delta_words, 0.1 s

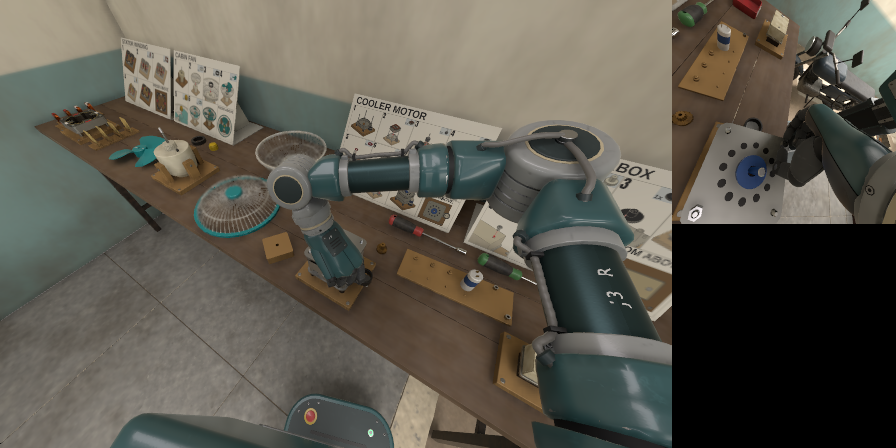R 12 438 244, -4 99 11, 68 11 -73, 7, tips 17 31 107, 18 63 108, 7 44 74, -10 40 66, -21 39 60. Base. Camera 554, 0 76 65, 100 0 0

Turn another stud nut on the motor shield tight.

R left 1 tipaway 0 close 1t500502500i500497500m500500500r500500499l500500500 B500500500
